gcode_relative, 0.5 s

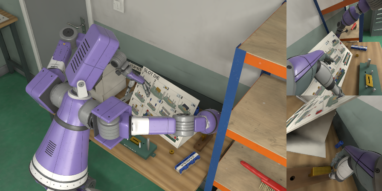R 599 -407 55, 10 -8 -99, 60 80 -1, 18, tips 15 31 125, 24 63 126, 7 64 126, -10 40 66. L 420 -38 240, -21 -11 -97, -66 75 6, 96, tips 15 12 123, 21 -106 124, 4 -106 125, -13 -107 122. Base. Camera -557 -883 1398, 57 47 -67, 63 -78 -1

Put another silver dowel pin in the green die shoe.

T1 G91 G1 X-0.4 Y0.8 Z-2.9 A0.0 B0.0 C0.0 S7.3
T1 M100 (thumb) 0.0 6.2 0.0
T1 M100 (index) 0.0 -6.5 -0.2
T1 M100 (middle) 0.0 -6.0 0.0
